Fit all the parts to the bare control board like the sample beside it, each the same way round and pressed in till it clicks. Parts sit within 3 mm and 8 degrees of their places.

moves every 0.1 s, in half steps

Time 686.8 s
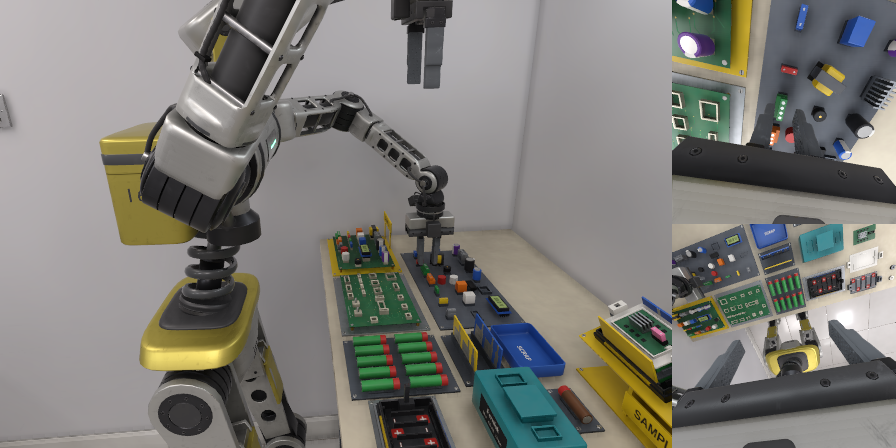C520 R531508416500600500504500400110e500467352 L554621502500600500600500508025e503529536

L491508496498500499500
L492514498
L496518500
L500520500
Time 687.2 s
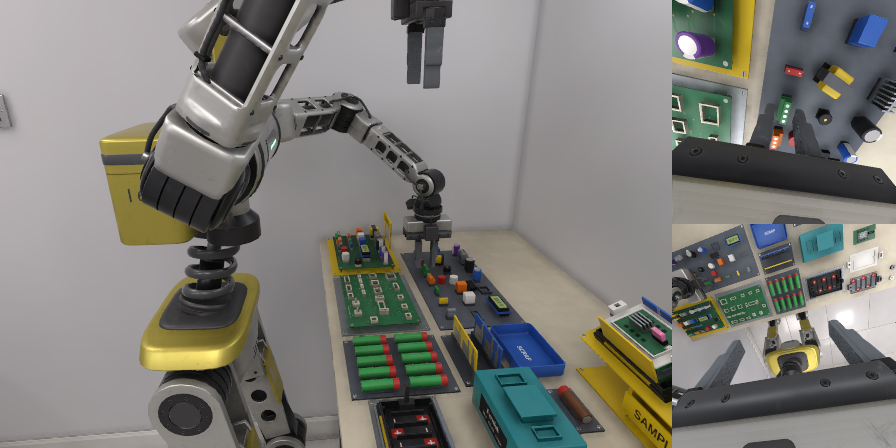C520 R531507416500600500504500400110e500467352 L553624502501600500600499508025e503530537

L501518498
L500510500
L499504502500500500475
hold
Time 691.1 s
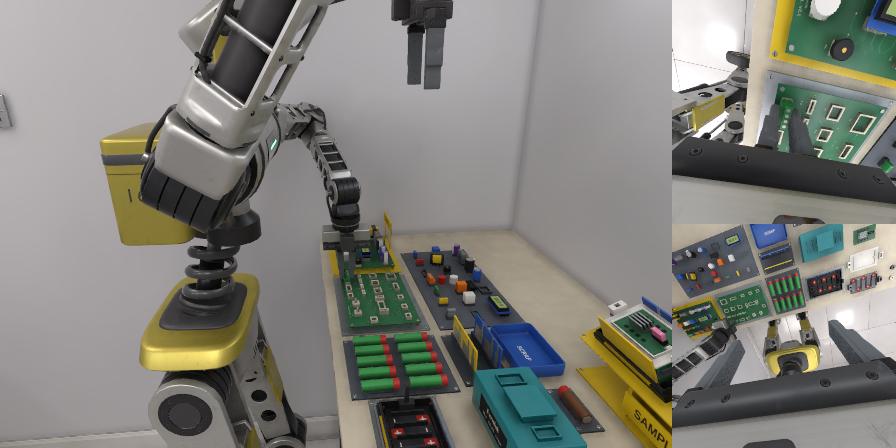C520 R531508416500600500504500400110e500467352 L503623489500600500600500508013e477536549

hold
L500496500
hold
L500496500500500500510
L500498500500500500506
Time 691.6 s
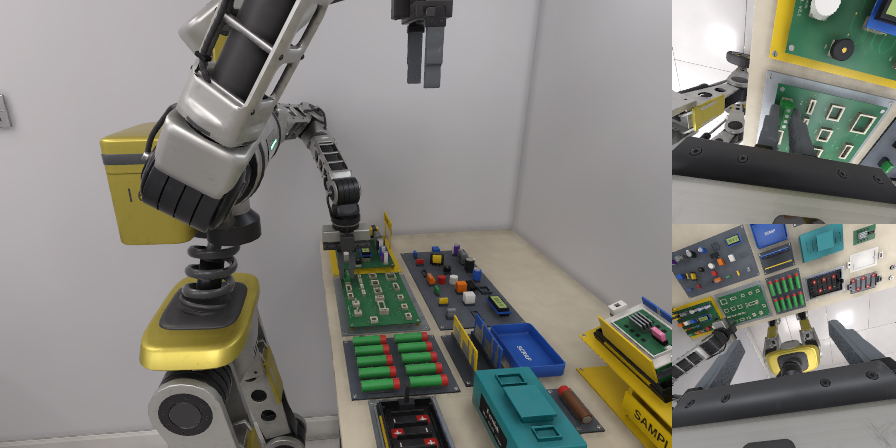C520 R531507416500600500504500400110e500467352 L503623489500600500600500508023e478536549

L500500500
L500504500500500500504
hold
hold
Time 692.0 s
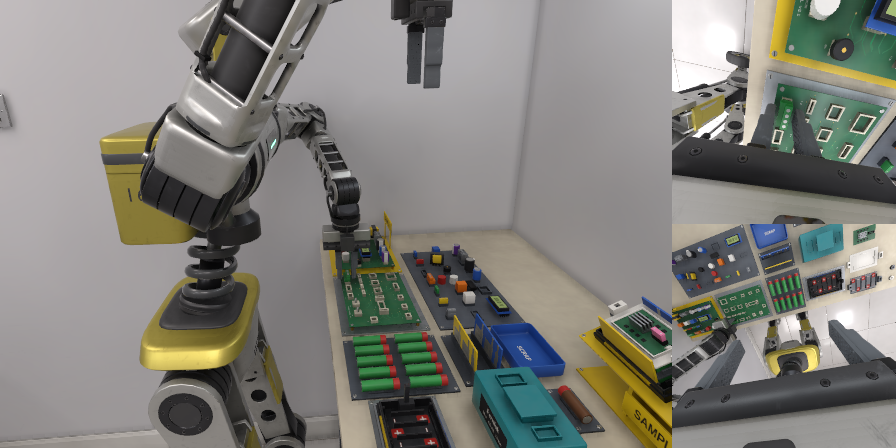C520 R531507416500600500504500400110e500467352 L503623489500600500600500508023e478536549

L500496500
L500480500
L504466502500502500500
L526472501500516500500
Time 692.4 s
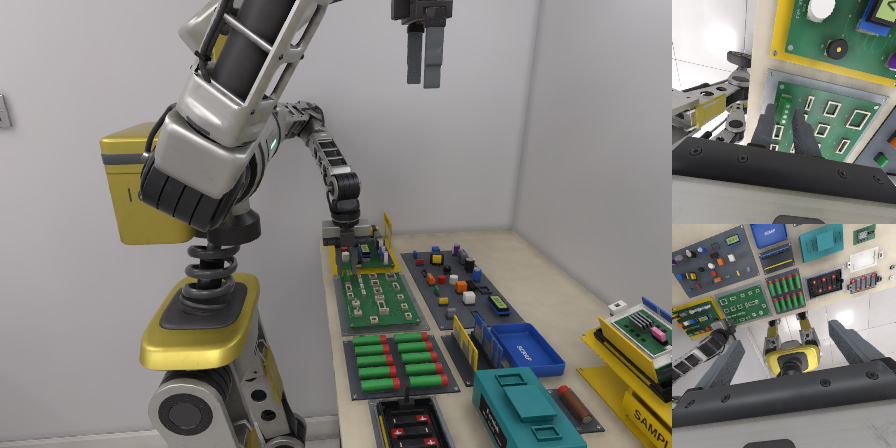C520 R531507416500600500504500400110e500467352 L503620489500600500600500508023e476535550

L554484499500530500507
L582490500500546500500
L599492501500558500500e559488480
L606492500500562500500e563488475
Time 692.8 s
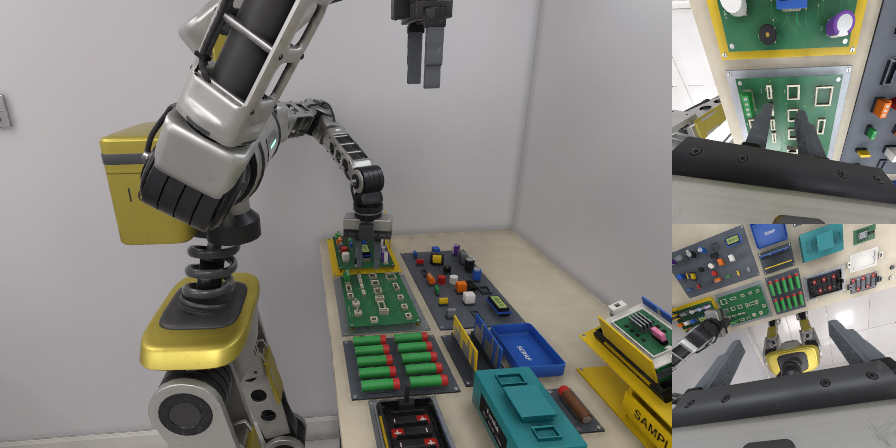C520 R531507416500600500504500400110e500467352 L519617490500600500597500476030e485533547

L608494501500562500500e563490471
L608500501501562498500e563490466
L608504501499562497500
L606508500500564500500
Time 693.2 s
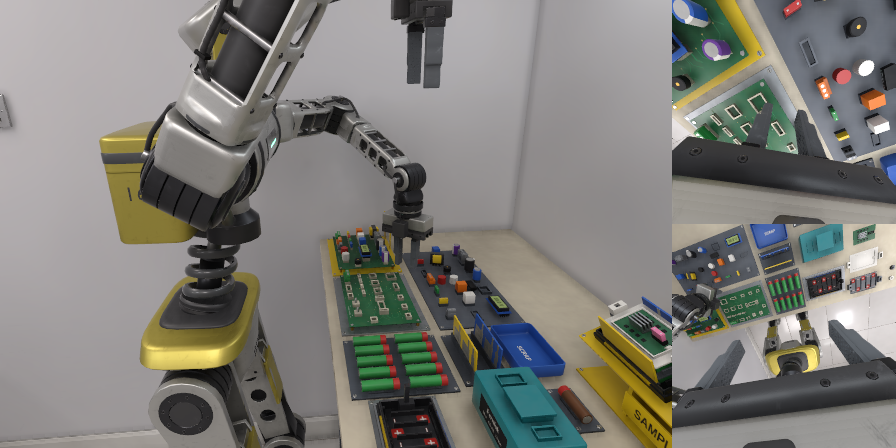C520 R531507416500600500504500400110e500467352 L539616490500600500580500440030e498532540

L602512500500562500500
L584520501501550498500
L562526501501536498500
L532520502501520498500
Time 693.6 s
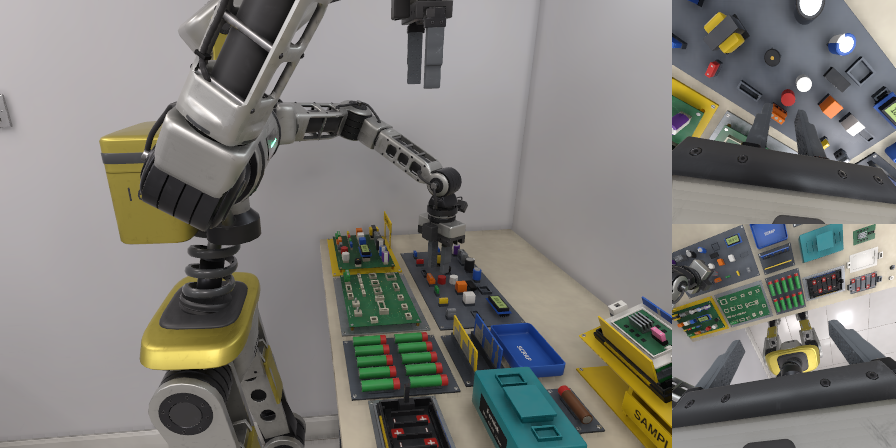C520 R531507416500600500504500400110e500467352 L559619490500600500550500414030e509534531

L511508501
hold
hold
hold
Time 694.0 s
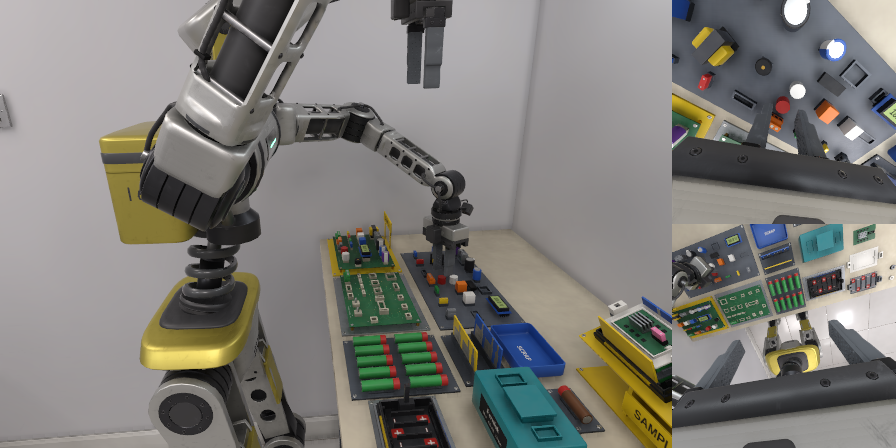C520 R531507416500600500504500400110e500467352 L561621490500600500545500411030e510535530

hold
L500510504
L499520506500498500500
L500524504
L500522500
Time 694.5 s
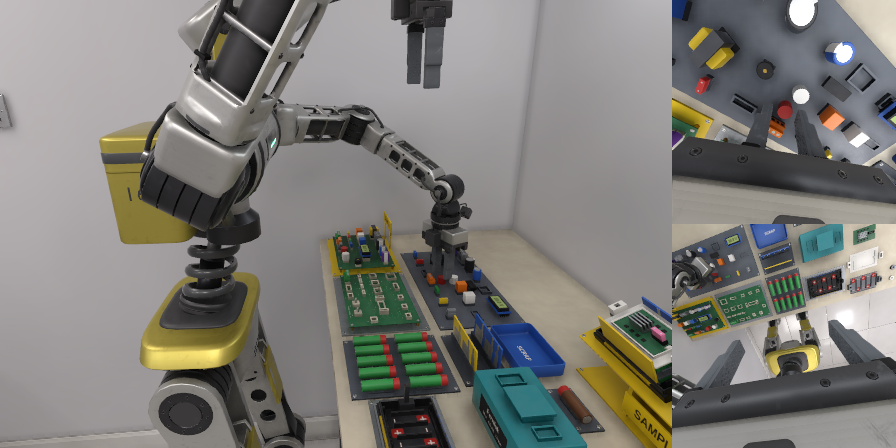C520 R531507416500600500504500400110e500467352 L561624491500600500546500411030e510537529

L500520500
L500518500
L500512500
L500506500500500500470
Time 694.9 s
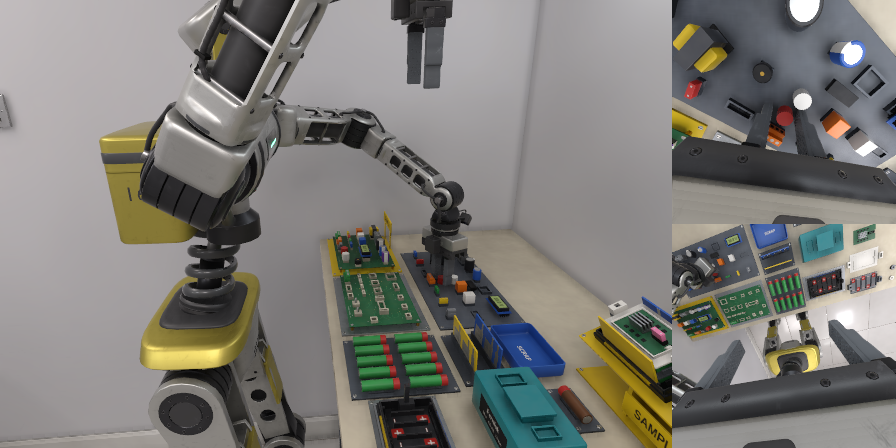C520 R531507416500600500504500400110e500467352 L561628490500600500546500411030e510539528

hold
hold
hold
L500496500
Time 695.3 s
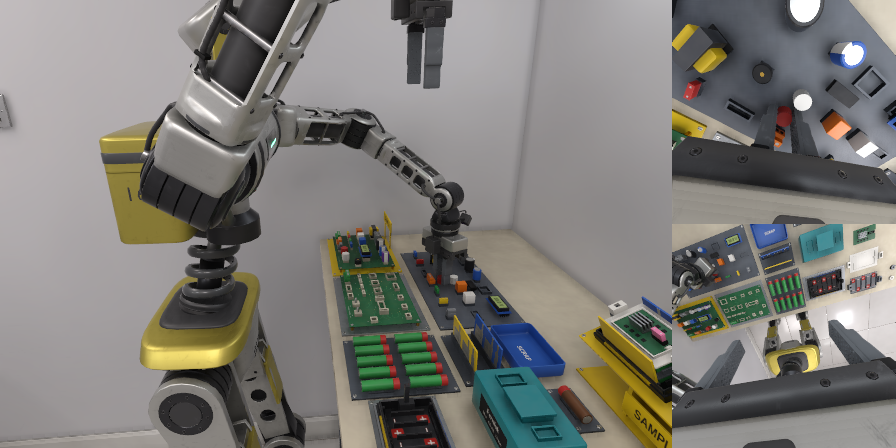C520 R531507416500600500504500400110e500467352 L561628490500600500546500411018e510539528

L500474500
L500452500
L500452500
L495466497499498502500
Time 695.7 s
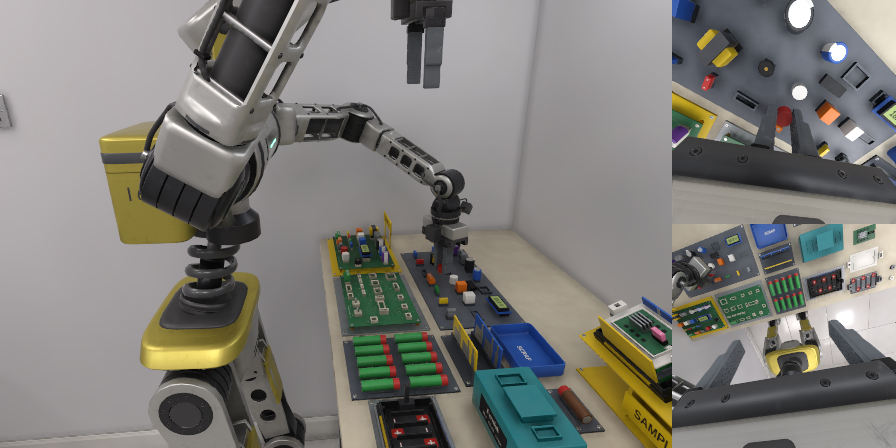C520 R531507416500600500504500400110e500467352 L561620490500600500546500411018e509535530

L476480486499484502500
L451488472500468500500e486484515
L426490460500454500500
L409490449500444500500
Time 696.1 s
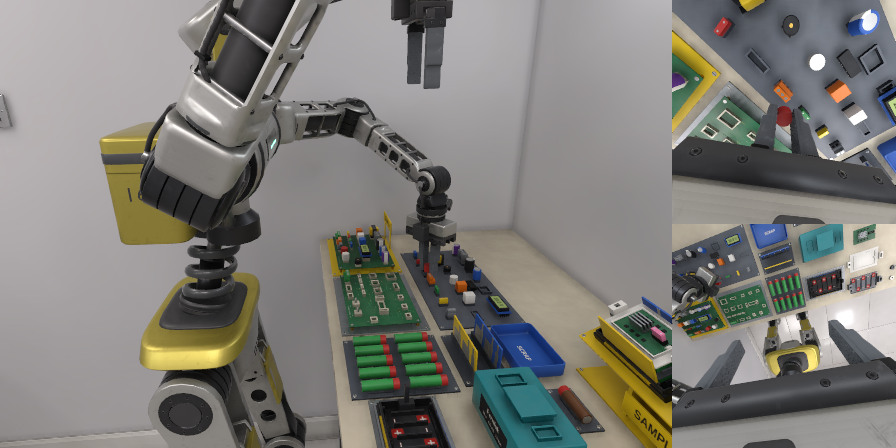C520 R531507416500600500504500400110e500467352 L549617484500600500568500426018e506532533

L402492446500438500500
L400496445499436502500
L400500445499438502500
L402504446499438502500
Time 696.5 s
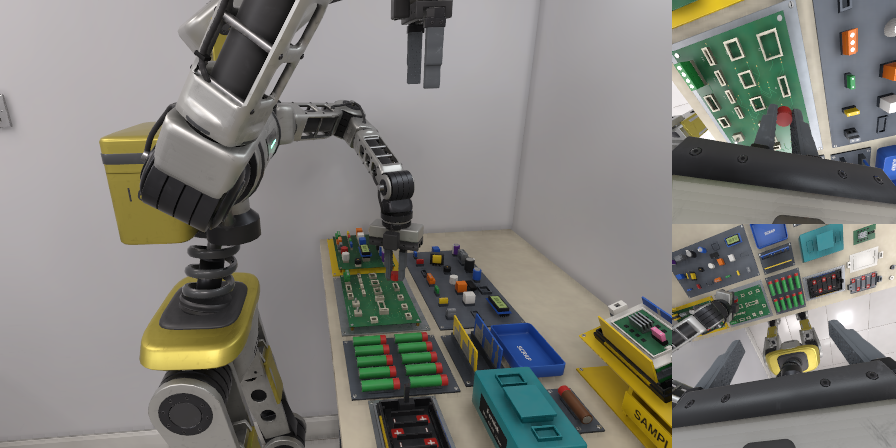C520 R531507416500600500504500400110e500467352 L528616472500600500593500463018e504534535

L402508446499436502500e514520485
L404510447500438500500e520530476
L422510455500450500500
L444506469499462502500
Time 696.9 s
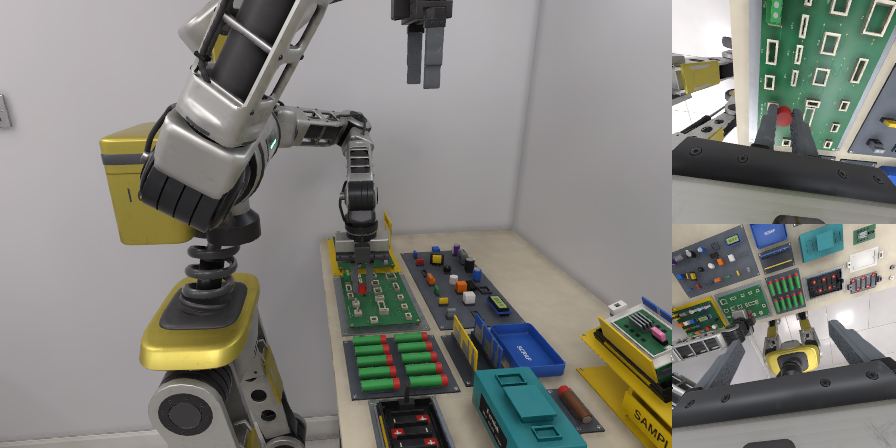C520 R531508416500600500504500400110e500467352 L511618463501600500600499499018e507540531

L470504483499478502500
hold
hold
hold
L502508501
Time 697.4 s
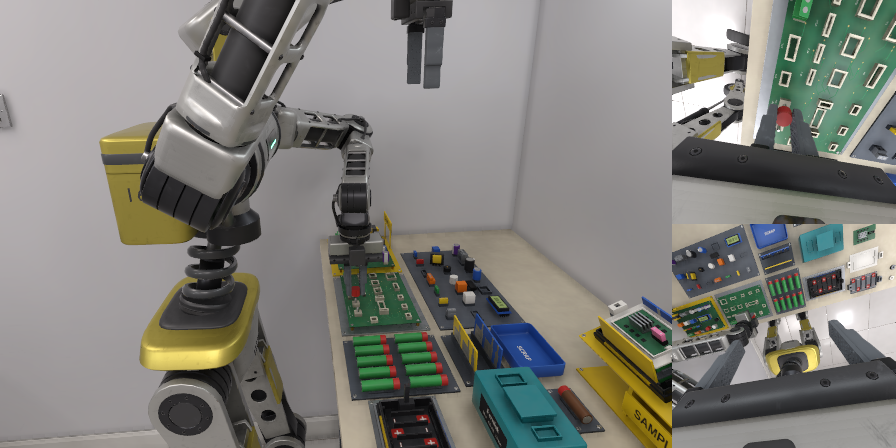C520 R531507416500600500504500400110e500467352 L507618461500600500600500509018e508543530

L501516503
L501524503
L502528501
L500526500
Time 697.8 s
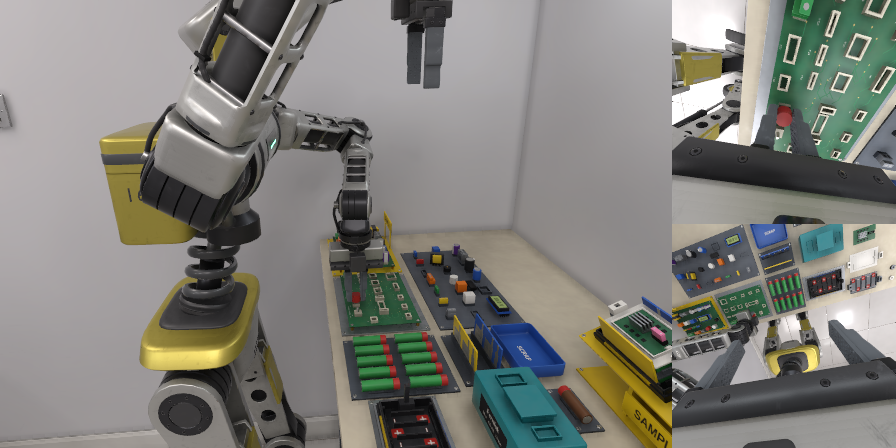C520 R531507416500600500504500400110e500467352 L507623461500600500600500509018e508545530

L500522500
L501524503
L501528503
hold
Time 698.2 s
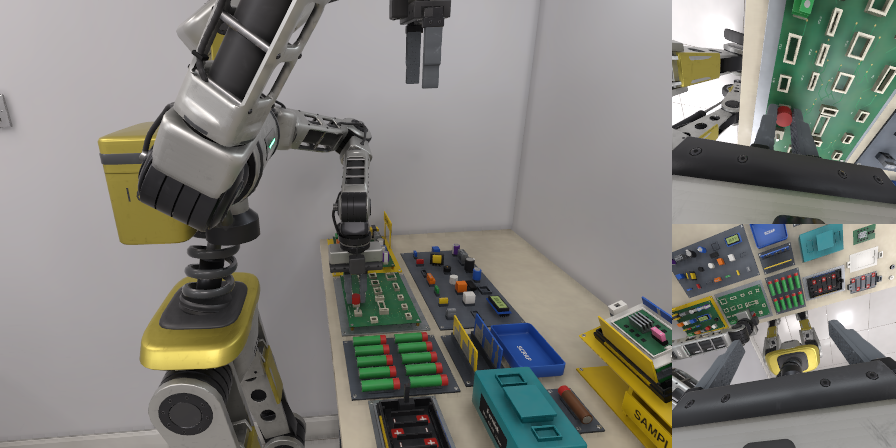C520 R530507416500600500504500400110e500467352 L507623461500600499600500508018e508545530

L501526503502498501500
L501526503
hold
L501522503
L501510503
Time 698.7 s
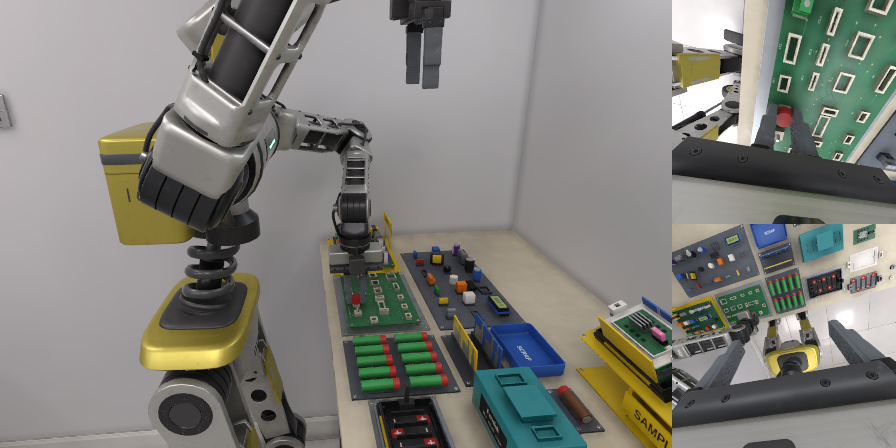C520 R530508416500600500504500400110e500467352 L507624461501600500600499508018e508546529

L501498503
L499496502
hold
hold
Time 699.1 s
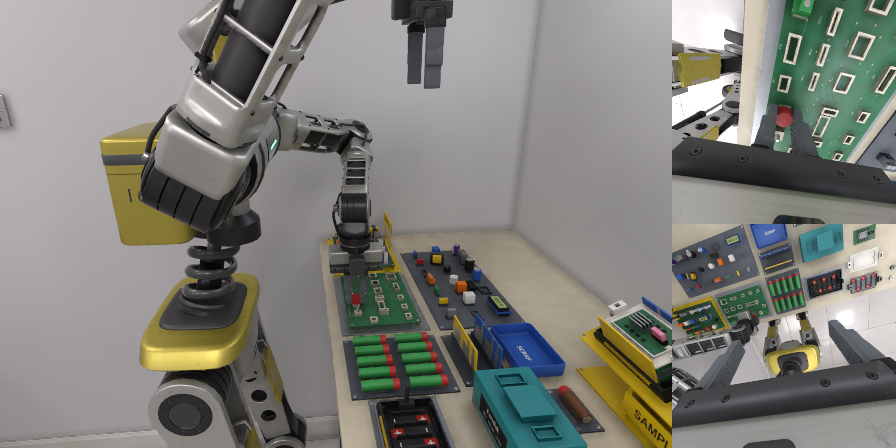C520 R531507416500600500504500400110e500467352 L507624461500600500600500508018e508546529

hold
L499498502502498501510
L499500502500498500511
hold
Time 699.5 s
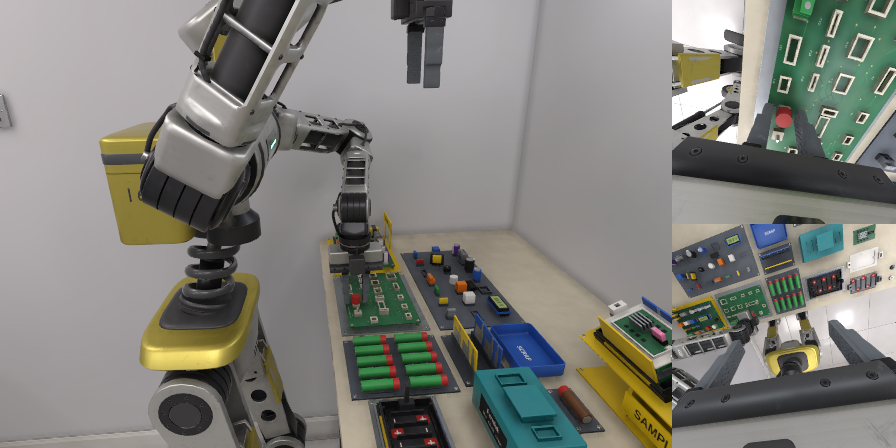C520 R531507416500600500504500400110e500467352 L507624461501600500600499509029e508546529

L500496500
L500470500e505478498
L504446502502496501500
L514458507500476500500
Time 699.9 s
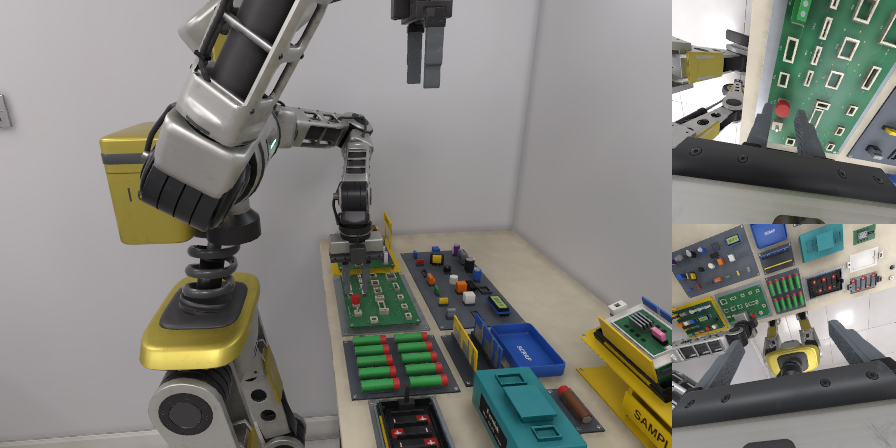C520 R531507416500600500504500400110e500467352 L508616461500600500599500512029e508542530

L526482515500448500495
L541494526500422500500
L551494532500404500500
L555494533500398500500e481492517
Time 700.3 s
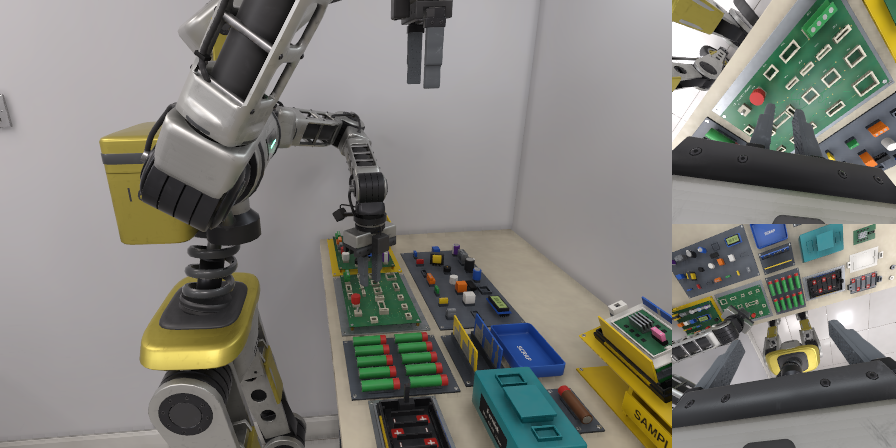C520 R531507416500600500504500400110e500467352 L517614467500600500575500566024e503541535

L556494531500396500500
L556494531500396500500
L553496532500396500500
L553498532501396498500
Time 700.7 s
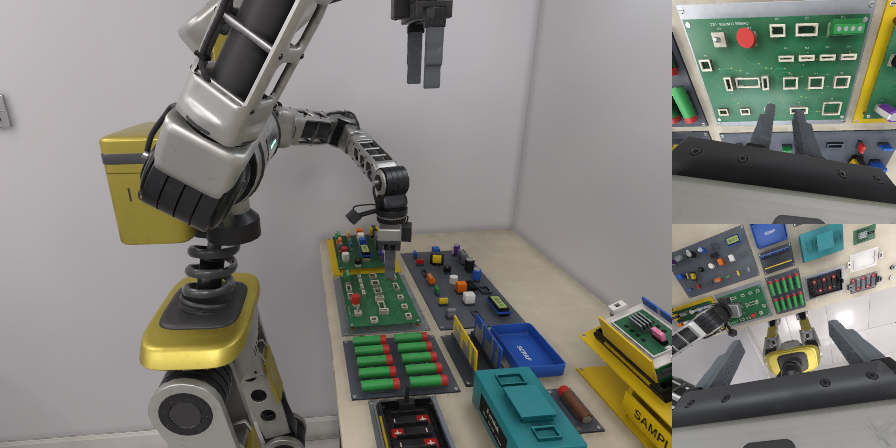C520 R531507416500600500504500400110e500467352 L527613473500600500517500599024e500540537

L553500532501396498500
L555502533500396500500e500498500
L555504533500396500500
L556504531500396500500
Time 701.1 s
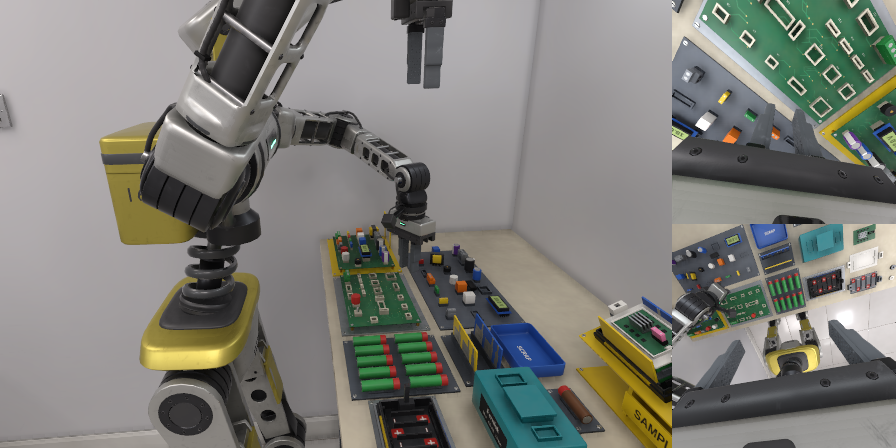C520 R531507416500600500504500400110e500467352 L539614480500600500443500582024e500541538

L553508532500396500500
L553510532501396498500
L552514530501400498500
L543524525500418500500
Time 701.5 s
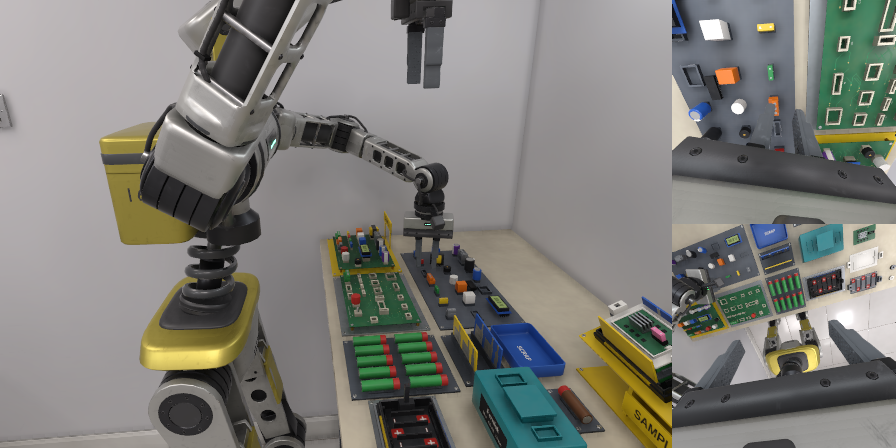C520 R531507416500600500504500400110e500467352 L552616487500600500401500513024e501543536

L531532519500440500500
L515524510501468498500
hold
L500500500500500500500
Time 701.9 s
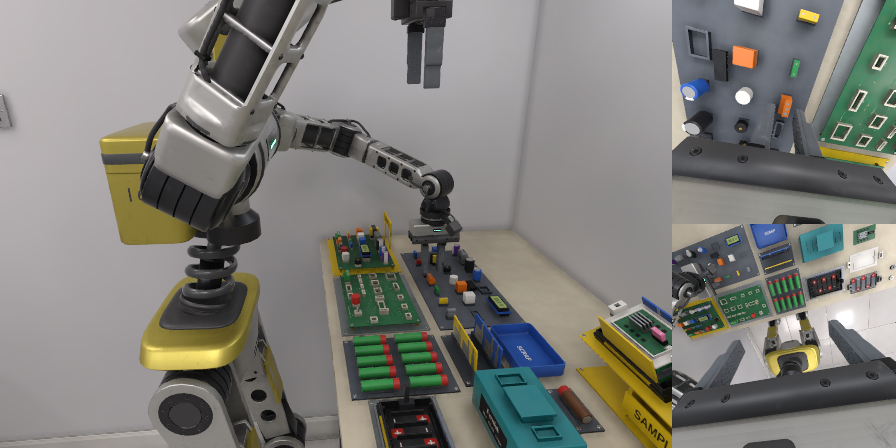C520 R531507416500600500504500400110e500467352 L555620489500600500400500492024e502546535

L500500500500500500500e502492501
hold
hold
L499514497
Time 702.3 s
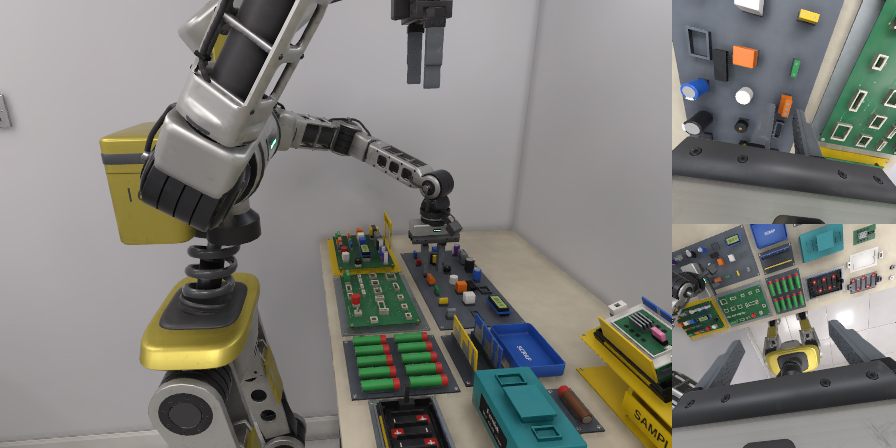C520 R531507416500600500504500400110e500467352 L555621489500600500400500492024e502545535

L500526496
L499528497
L500522500
L500512500
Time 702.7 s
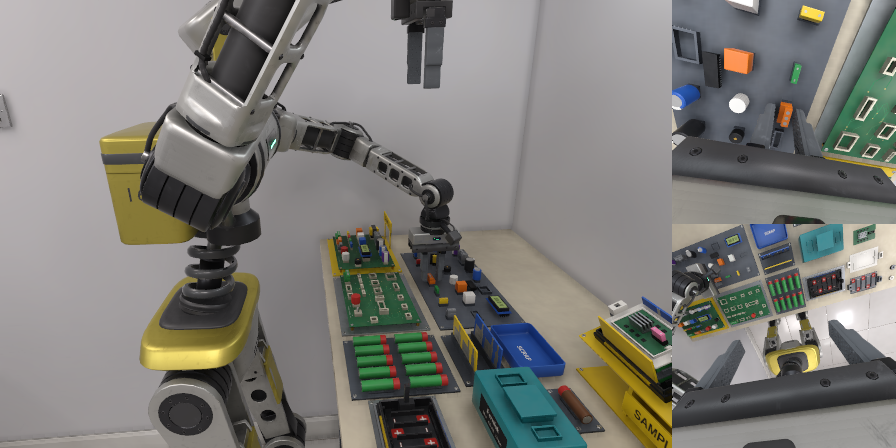C520 R531507416500600500504500400110e500467352 L555626489500600500400500492024e503547533

L500506500500500500476
hold
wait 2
L500496500
L500476500
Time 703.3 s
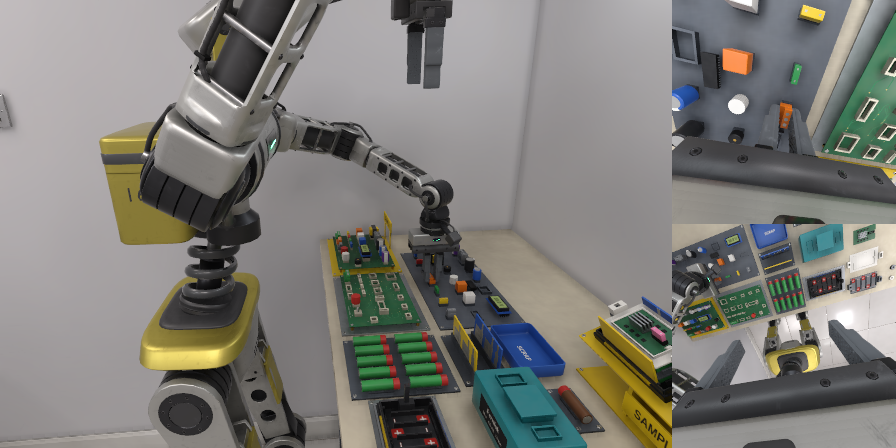C520 R531507416500600500504500400110e500467352 L555626489500600500400500492013e503547533

L498454499500504500500
L486460497500526500500
L470480494500552500500
L455492492499578502500
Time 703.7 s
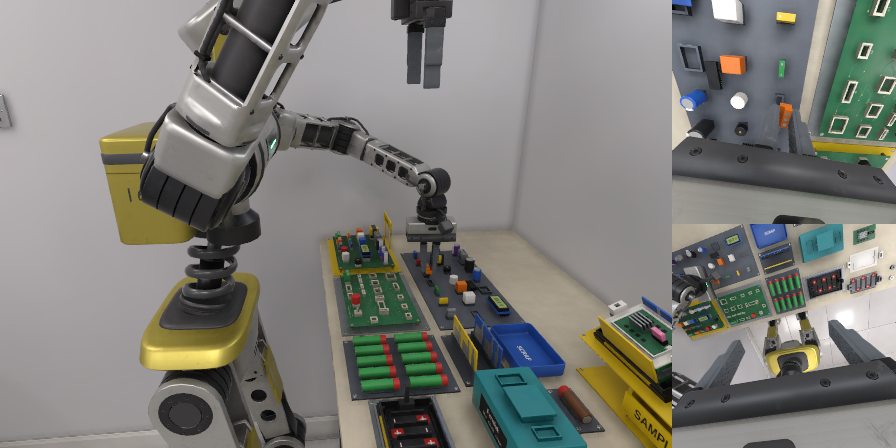C520 R531507416500600500504500400110e500467352 L551619488500600500401500511013e501544536

L446492487500596500500
L442492487500602500500e480482519
L442494487500604500500
L442496487499604502500
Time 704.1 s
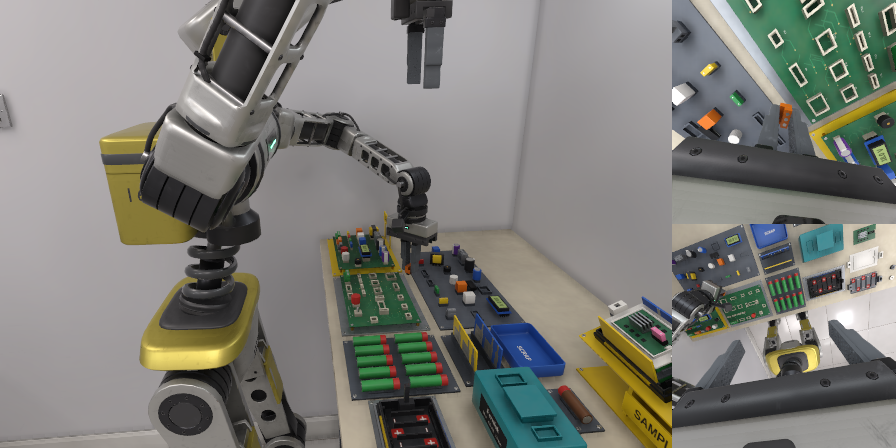C520 R531507416500600500504500400110e500467352 L539617485500600500434500575013e496541540

L441498489499604502500
L441498489500604500500
L442500487500606500500
L440502486500606500500e487490509
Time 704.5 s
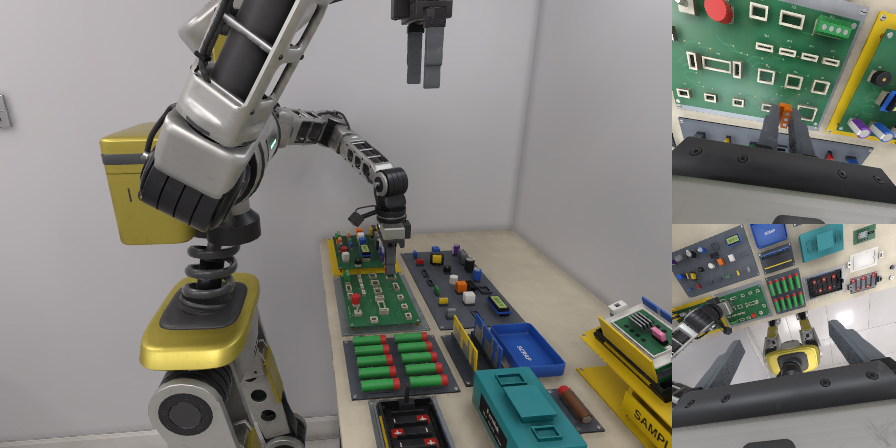C520 R531507416500600500504500400110e500467352 L527617483500600500505500600013e492541543

L442502487500604500500e489488508
L442504487500604500500
L442506487499604502500
L441508489499604502500
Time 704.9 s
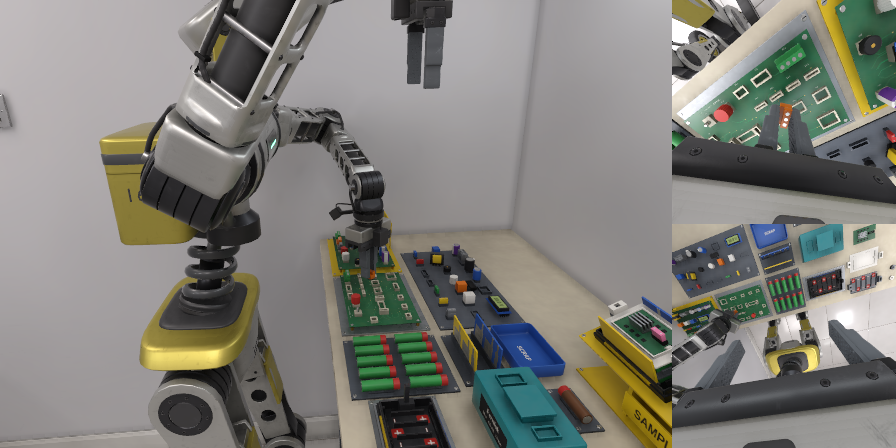C520 R531507416500600500504500400110e500467352 L514618480500600500574500568013e490539544

L443508488500600500500
L453506491500582500500e500498500
L466504492500560500500
L484502497500534500500
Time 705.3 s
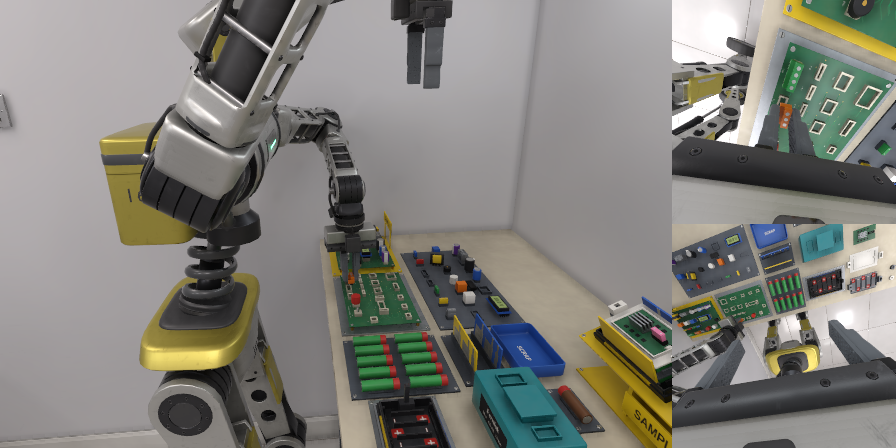C520 R531507416500600500504500400110e500467352 L504619478500600500599500513013e489539544

L494502499
hold
hold
L501508503
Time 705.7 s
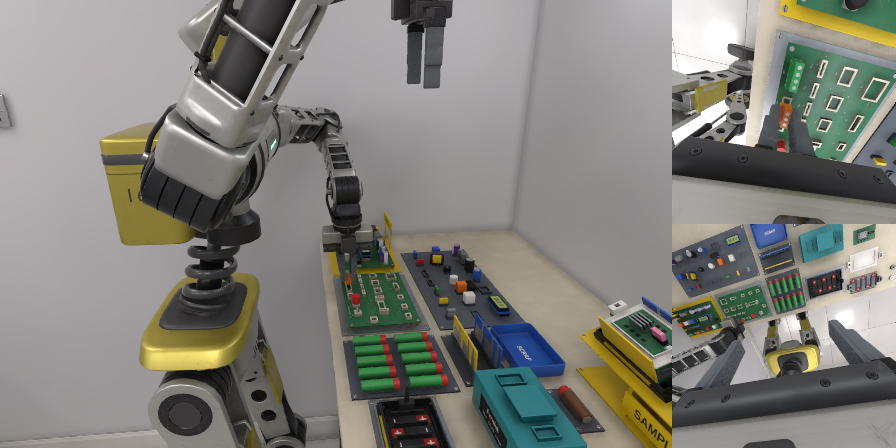C520 R531507416500600500504500400110e500467352 L503619478500600500600500508013e489539544

L502516505
L501522503500498500500
L502522501
L500522500
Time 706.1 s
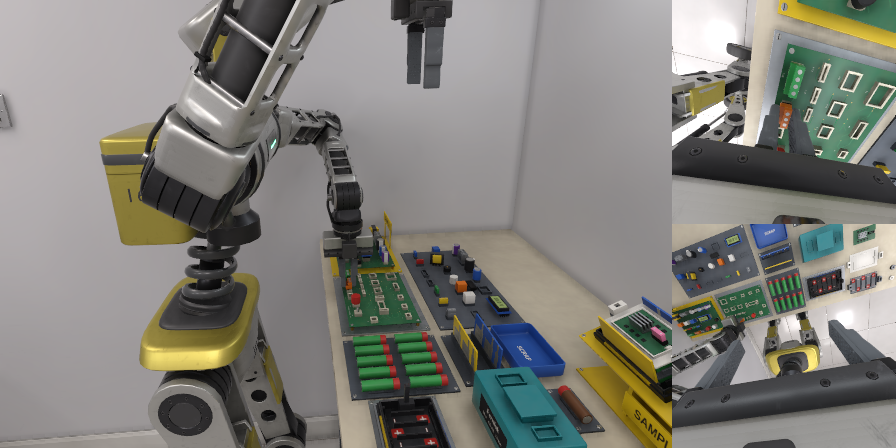C520 R531507416500600500504500400110e500467352 L503623479500600500600500509013e489541544

L499524502
L499528502
L499528502
L499530502
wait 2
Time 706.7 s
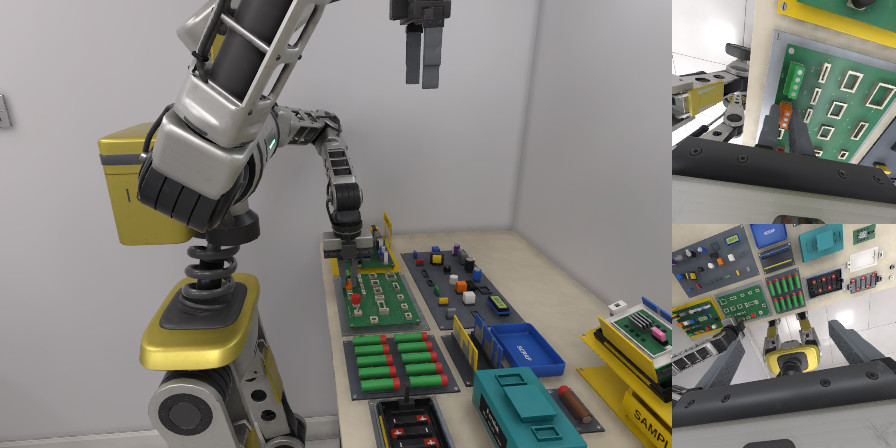C520 R530508416500600500504500400110e500467352 L504623479501600500600499509013e489541544

L499514502
L497500501
L497496501
hold
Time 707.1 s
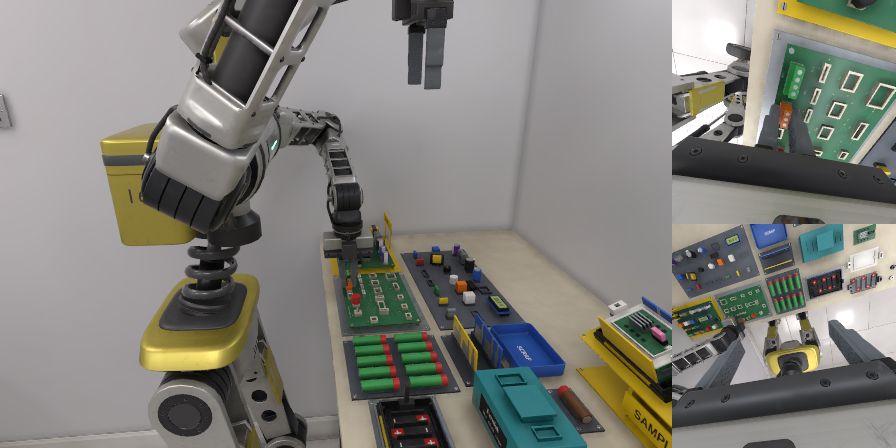C520 R531508416500600500504500400110e500468352 L504623479500600500600500509013e489541544

hold
hold
L498498499500500500510
L498500499
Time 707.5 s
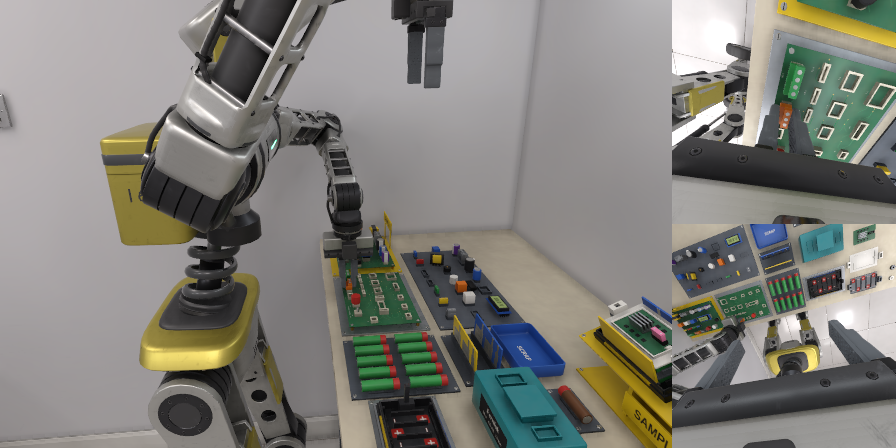C520 R531507416500600500504500400110e500467352 L504623479500600500600500509013e489541544

hold
L502496501
L502478501
L505460498500504500500
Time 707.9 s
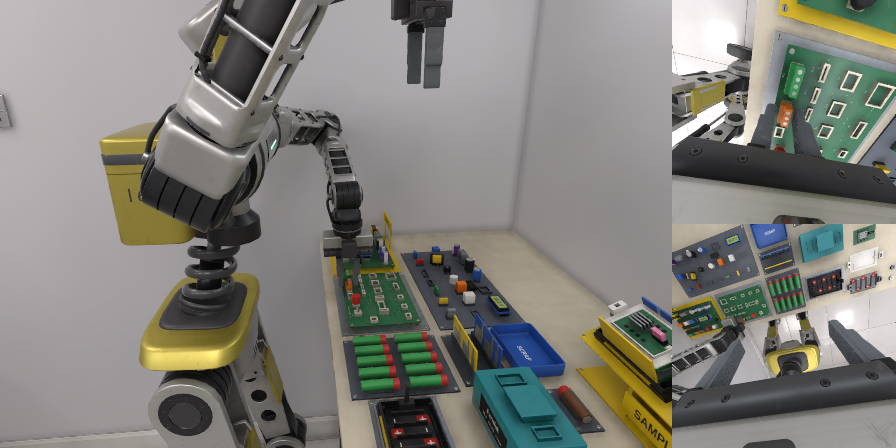C520 R531507416500600500504500400110e500467352 L503622479500600500600500509023e488541544

L524466487500520500500
L550482475500540500500e550484475
L576490463500562500500
L593490454500576500500
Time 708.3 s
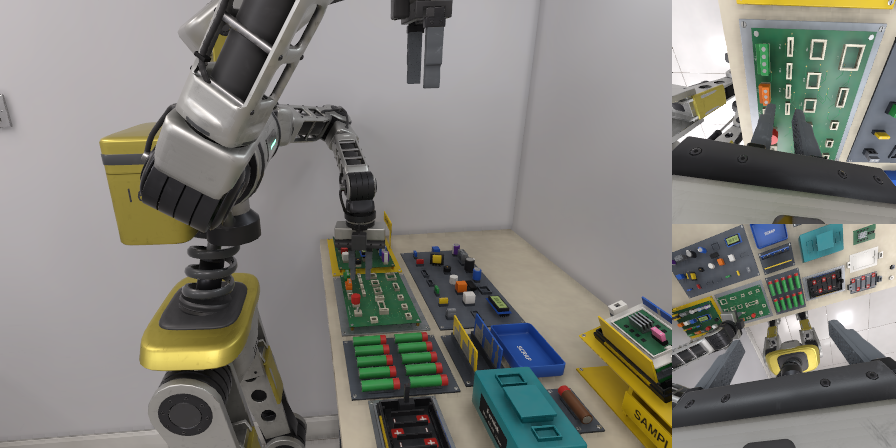C520 R531507416500600500504500400110e500467352 L513616474500600500598500481023e497537540

L598492450500582500500
L600496449500584500500
L600500450500584500500
L600502450500584500500
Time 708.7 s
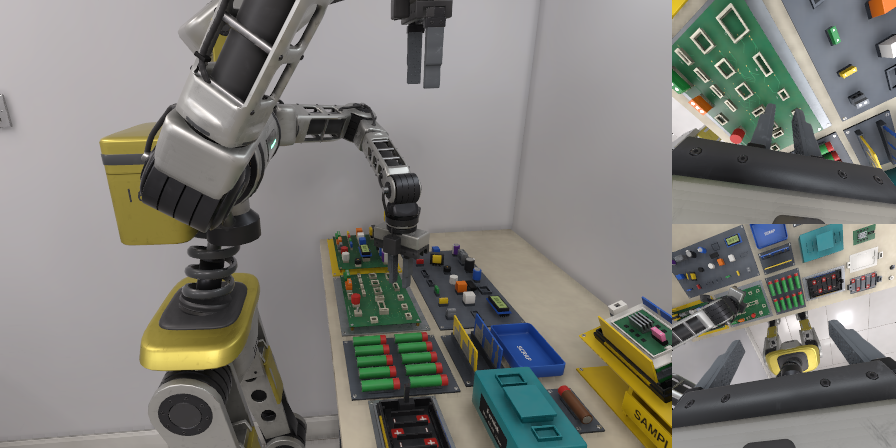C520 R531507416500600500504500400110e500467352 L534615463499600500570501428023e512535527

L600508450498584499500
L597512451498580499500
L579522461500566500500e535510437
L555528473501550498500e524512450
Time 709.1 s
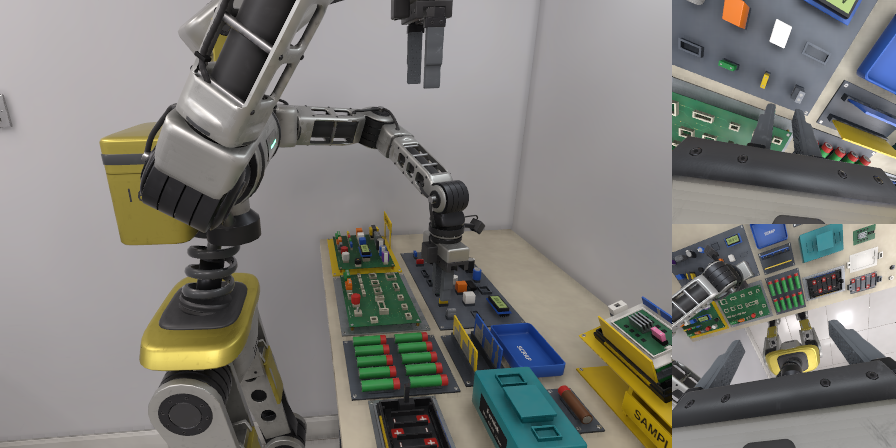C520 R531507416500600500504500400110e500467352 L554618453499600500521500402023e522537512

L528522487499528497500e510510476
Le503504493
hold
hold
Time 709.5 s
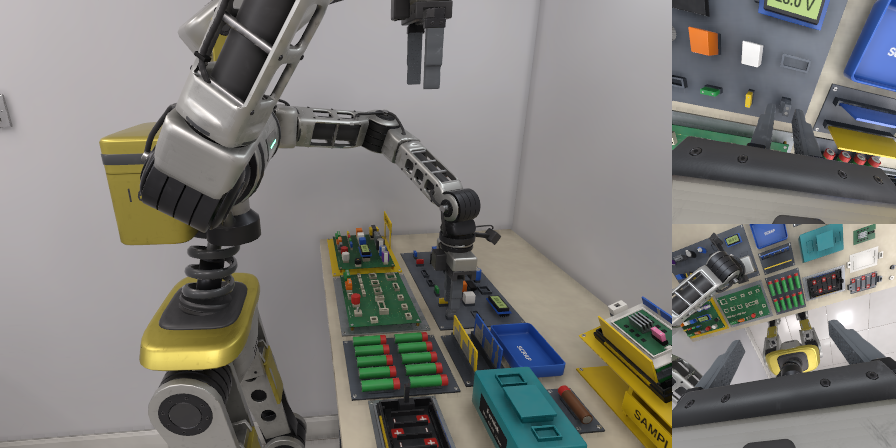C520 R531508416500600500504500400110e500467352 L558621451500600500508500400023e524538509

hold
hold
L500516500
L500528500
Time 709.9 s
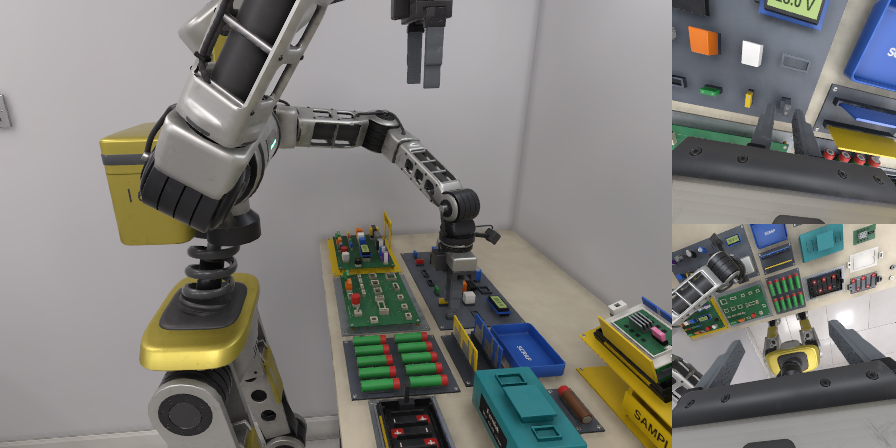C520 R531507416500600500504500400110e500467352 L558621451500600500509500400023e524538508

L500530500
L500520500
L500512500
L500506500500498500477
